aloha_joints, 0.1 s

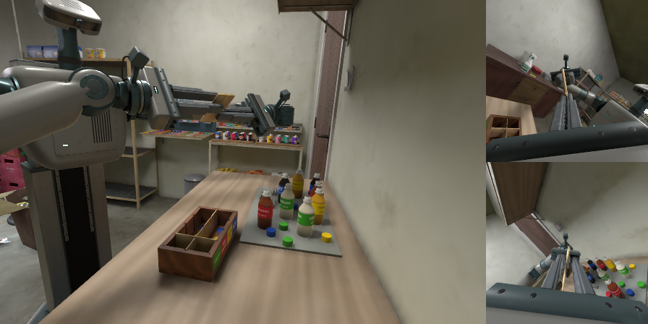R joints 72 31 -62 120 -112 26 -115, 571 118 1180, 24 97 -3, 63 -18 -76, 26. L joints 83 59 -81 96 -3 67 -39, 549 164 1151, -24 -97 2, -63 17 75, 3. Torso joints 647. Base. Camera 978 -325 1180, -56 79 -24, 81 59 4
[1.442, 1.029, -1.418, 1.681, -0.061, 1.163, -0.675, 0.02, 1.259, 0.548, -1.084, 2.089, -1.953, 0.448, -2.015, 0.20, 0.647, 0.000, 0.000, 0.000]

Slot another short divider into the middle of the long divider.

[1.441, 1.029, -1.418, 1.681, -0.061, 1.163, -0.675, 0.00, 1.262, 0.550, -1.086, 2.086, -1.945, 0.446, -2.020, 0.00, 0.647, 0.000, 0.000, 0.000]
